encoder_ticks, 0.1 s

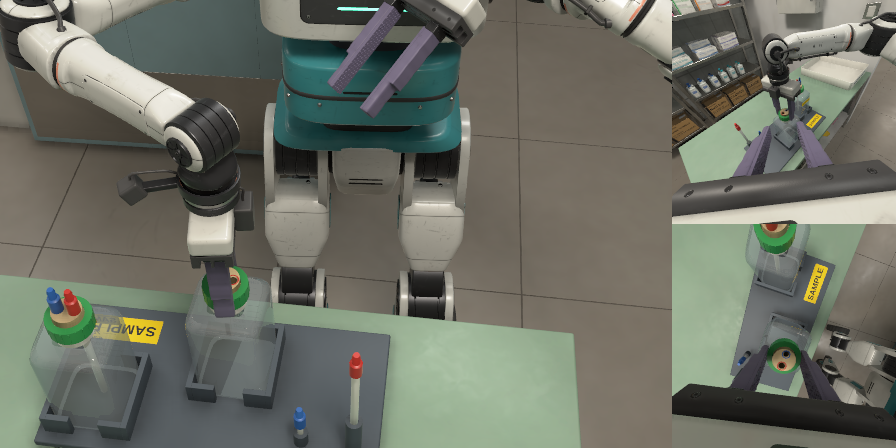R joints 103 35 -95 88 -80 93 138, 506 -178 205, 0 0 -100, -100 -7 0, 57. L joints 97 32 -54 138 -104 85 61, 359 -22 399, 56 -60 -57, -73 -68 0, 48. Torso joints 363. Camera 1167 -20 1088, -66 -2 -75, -3 100 0
3217,2451,971,3050,1141,3106,3623,57,3152,2410,1438,3624,863,3016,2745,48,363

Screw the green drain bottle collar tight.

3227,2447,951,3047,1149,3093,3845,68,3150,2410,1436,3626,860,3015,2746,48,364
